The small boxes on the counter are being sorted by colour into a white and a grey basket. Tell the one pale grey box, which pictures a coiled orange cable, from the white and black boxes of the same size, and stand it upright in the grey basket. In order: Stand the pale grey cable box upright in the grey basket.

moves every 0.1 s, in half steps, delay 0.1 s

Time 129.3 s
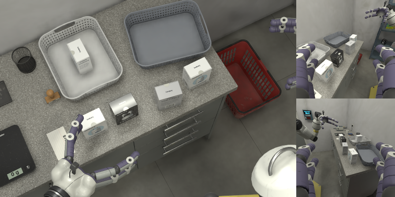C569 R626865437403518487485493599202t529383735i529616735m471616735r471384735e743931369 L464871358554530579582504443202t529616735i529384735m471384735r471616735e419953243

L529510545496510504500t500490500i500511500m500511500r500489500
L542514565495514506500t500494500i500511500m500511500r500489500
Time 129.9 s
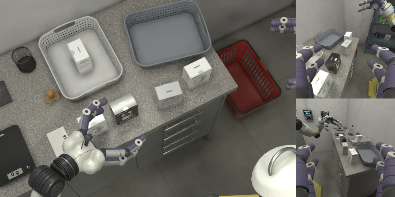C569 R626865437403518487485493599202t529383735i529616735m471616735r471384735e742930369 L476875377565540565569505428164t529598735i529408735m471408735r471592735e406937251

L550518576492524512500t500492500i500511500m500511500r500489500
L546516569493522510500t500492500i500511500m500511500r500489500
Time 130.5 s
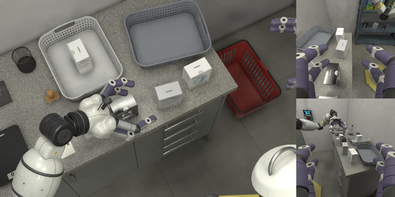C569 R626865437403518487485493599202t529383735i529616735m471616735r471384735e742930369 L490882397573553542548503412126t529581735i529430735m471430735r471571735e388899268

L523510534498508504500t500490500i500505500m500505500r500495500
L525510535497510505500t500490500i500504500m500504500r500497500
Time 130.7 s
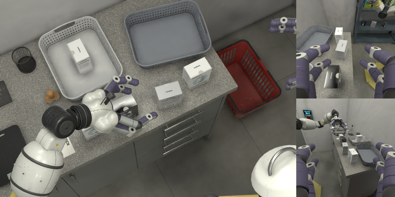C569 R626865437403518487485493599202t529383735i529616735m471616735r471384735e742931369 L493883400574555539545503410116t529575735i529433735m471433735r471565735e385889270

L523510531497510505500t500490500
L521512530498508504500t500498499i500507499m500507499r500493499
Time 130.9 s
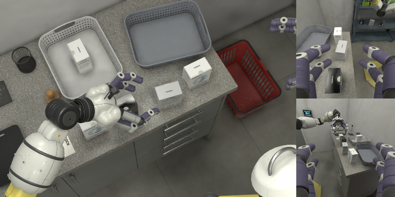C569 R626865437403518487485493599202t529383735i529616735m471616735r471384735e743931369 L495884403575557534540502408106t529568735i529436735m471436735r471564735e384876272

L521514530498506504500t500491499i500517498m500517498r500483498e510384525
L520514532498506504500t500496500i500505500m500505500r500495500e515398534
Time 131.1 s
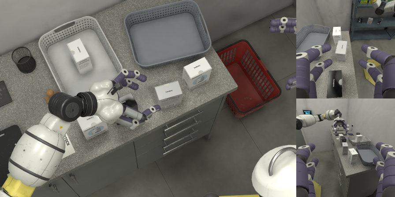C569 R626865437403518487485493599202t529383735i529616735m471616735r471384735e743931369 L498886406575558531537502407100t529566734i529440734m471440734r471560734e384859274

L524514532498506504500t500498501i500494501m500494501r500506501e521406544
L527518536498508504500t500502500r500511501
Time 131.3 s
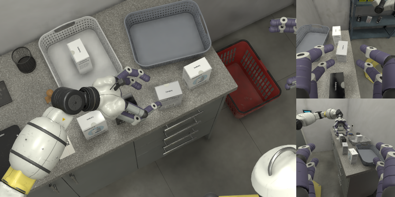C569 R626865437403518487485493599202t529383735i529616735m471616735r471384735e742931369 L500887409575560528534501406089t529561734i529446734m471446734r471554734e386847278

L534530539497510505500
L539538544497510505500
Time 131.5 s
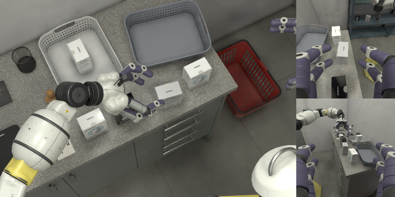C569 R626865437403518487485493599202t529383735i529616735m471616735r471384735e742931369 L503889413575561525531500405098t529562735i529439735m471439735r471561735e388837283

L535536533e521470557
L522528518e506500528
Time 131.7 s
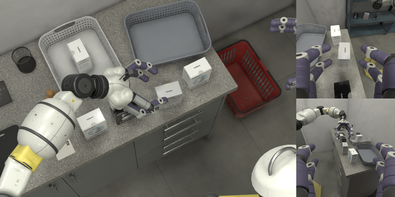C569 R626865437403518487485493599202t529383735i529616735m471616735r471384735e743930369 L507894417575563520527499404099t529562734i529438735m471438735r471562735e392829292

L509516504e499508506
Le497506496
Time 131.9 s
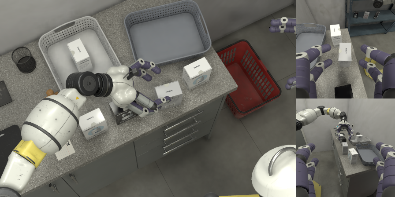C569 R626865437403518487485493599202t529383735i529616735m471616735r471384735e743931369 L509897418575563520527499404099t529562734i529438735m471438735r471563735e394828296

hold
hold
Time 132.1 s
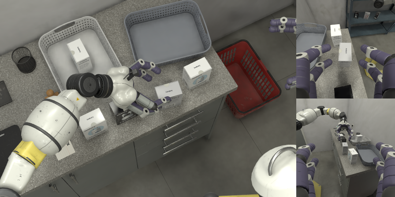C569 R626865437403518487485493599202t529383735i529616735m471616735r471384735e742930369 L509897418575563521527500404099t529562734i529438735m471438735r471563735e393829296

L504514500t500495500i500505500m500505500r500495500
L511532501
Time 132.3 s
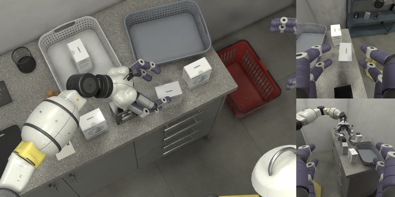C569 R626865437403518487485493599202t529383735i529616735m471616735r471384735e743931369 L509897418575563522528500404099t529562734i529438735m471438735r471563735e393829296

L521550503t500495500i500505500m500505500r500495500
L526562506t500495500i500505500m500505500r500495500
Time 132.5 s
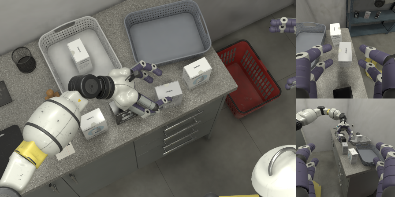C569 R626865437403518487485493599202t529383735i529616735m471616735r471384735e743931369 L511901418575563521527500404091t529558734i529441735m471441735r471559735e393829297

L530566506t500495500i500505500m500505500r500495500
L532566507t500495500i500505500m500505500r500495500
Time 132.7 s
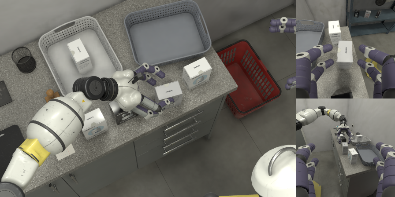C569 R626865437403518487485493599202t529383735i529616735m471616735r471384735e743931369 L514908419575563521527500404086t529555734i529444735m471444735r471556735e394830300

L528556507t500495500i500505500m500505500r500495500
L522544506t500495500i500505500m500505500r500495500
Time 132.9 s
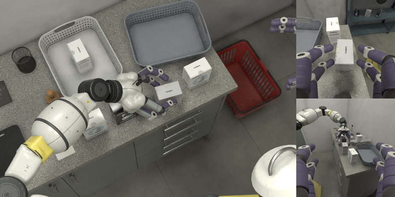C569 R626865437403518487485493599202t529383735i529616735m471616735r471384735e742931369 L517914420575563521527500404080t529552734i529447735m471447735r471553735e395830304

L515530505t500495500i500506500m500506500r500495500
L512522504t500495500i500506500m500506500r500495500
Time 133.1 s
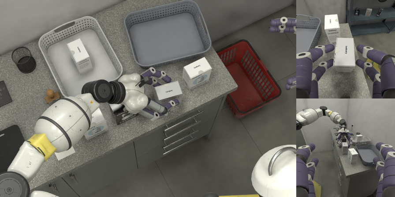C569 R626865437403518487485493599202t529383735i529616735m471616735r471384735e742930369 L519918421575563521527500404074t529549734i529450735m471450735r471550735e396830307

L506514501t500495500i500506500m500506500r500495500
Lt500495500i500506500m500506500r500495500
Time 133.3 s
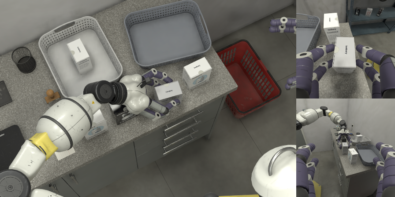C569 R626865437403518487485493599202t529383735i529616735m471616735r471384735e743930369 L520921421575563521527500404067t529546734i529454735m471454735r471548735e397831309

Lt500495500i500506500m500506500r500495500
Lt500495500i500506500m500501500r500495500
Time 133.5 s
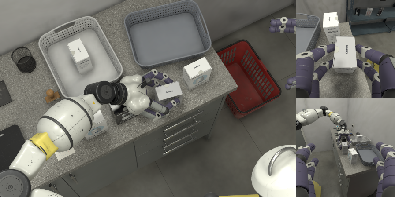C569 R626865437403518487485493599202t529383735i529616735m471616735r471384735e743931369 L520921421575563521527500404060t529543734i529457735m471457735r471545735e397831309

Lt500501500i500501500r500495500
Lt500501500r500495500
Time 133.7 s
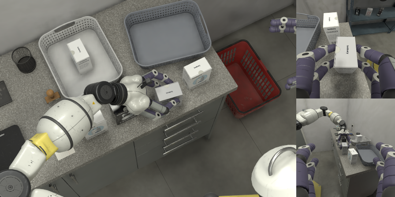C569 R626865437403518487485493599202t529383735i529616735m471616735r471384735e743931369 L520921421575563522528500404057t529541735i529459735m471458735r471542735e396831309

L499496502t500497499i500505498m500505498r500497499
L499480502t500493499i500510498m500510498r500494498
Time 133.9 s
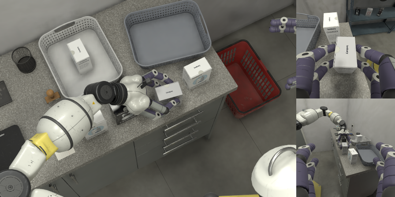C569 R626865437403518487485493599202t529383735i529616735m471616735r471384735e743931369 L520921421575563522528500404059t529542735i529458735m471457735r471540735e396831309

L500460500t500491498i500514497m500514497r500490497
L500430500m500512498r500489497
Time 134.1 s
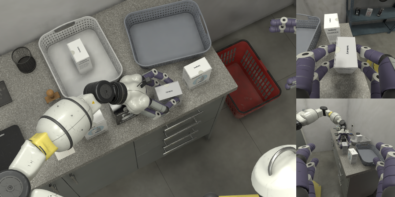C569 R626865437402518487485493599202t529383735i529616735m471616735r471384735e743931369 L520918421575563522528500404055t529541734i529460735m471459734r471540734e396831308

L502408501i500511497
L502388510m500510498
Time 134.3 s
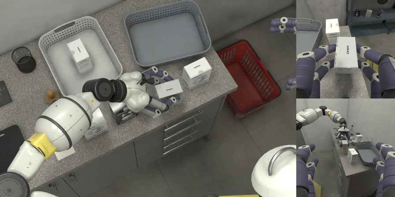C569 R626865437402518487485493599202t529383735i529616735m471616735r471384735e743931369 L520911421575563522528500404054t529541734i529461735m471460734r471540734e396829307

L502386514
L502392528
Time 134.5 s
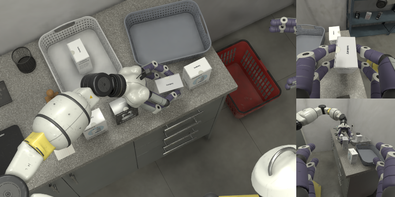C569 R626865437402518487485493599202t529383735i529616735m471616735r471384735e743931369 L520899422574563522528500404054t529541734i529461735m471460734r471540734e397825305

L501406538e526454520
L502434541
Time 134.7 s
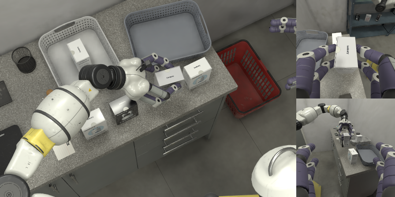C569 R626865437402518487485493599202t529383735i529616735m471616735r471384735e743931369 L520888425574563522528500404054t529540734i529461735m471460734r471540734e399820305

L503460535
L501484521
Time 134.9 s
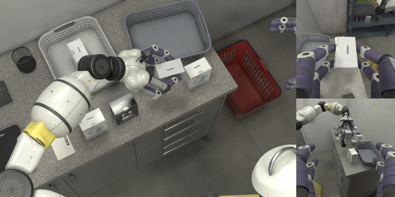C569 R626865437403518487485493599202t529383735i529616735m471616735r471384735e743930369 L521882429574564521527500404054t529540734i529461735m471460734r471540734e402816307

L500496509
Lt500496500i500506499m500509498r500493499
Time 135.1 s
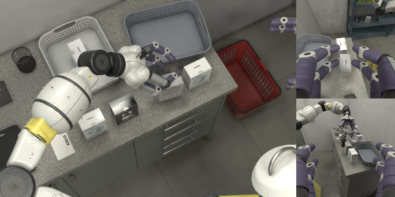C569 R626865437403518487485493599202t529383735i529616735m471616735r471384735e743930369 L521881431574564521527500404038t529533733i529470732m471468733r471532732e403814309

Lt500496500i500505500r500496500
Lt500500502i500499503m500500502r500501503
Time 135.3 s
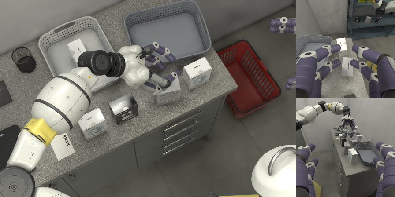C569 R626865437403518487485493599202t529383735i529616735m471616735r471384735e742930369 L521881431575563521527500404033t529531733i529472732m471472732r471529732e403815309

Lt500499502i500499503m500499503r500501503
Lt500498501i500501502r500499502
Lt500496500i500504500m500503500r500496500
